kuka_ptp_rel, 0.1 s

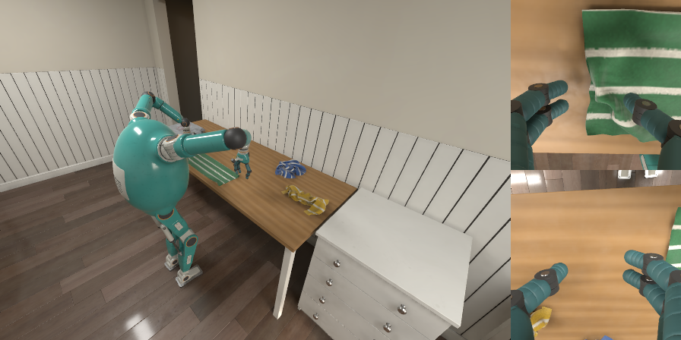R joints 113 92 -116 124 100 -66 -43, 354 -334 965, 0 0 -100, 0 100 0, 60, tips 0 -39 146, 12 38 147, -12 37 147. L joints 97 82 -120 108 -84 48 -52, 393 377 846, 1 -3 -100, 1 -100 3, 59, tips 0 39 146, 12 -37 147, -12 -37 147. Torso joints 488. Base. Camera -386 -1138 1666, 62 59 -52, 71 -71 5

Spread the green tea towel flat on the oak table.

R: PTP_REL {A1 -0.08, A2 -0.07, A3 -0.04, A4 -0.05, A5 0.00, A6 0.06, A7 -0.01}
R: GRIP(60.3)
L: PTP_REL {A1 0.81, A2 -0.26, A3 -1.04, A4 0.22, A5 0.19, A6 -0.39, A7 0.25}
L: GRIP(62.6)
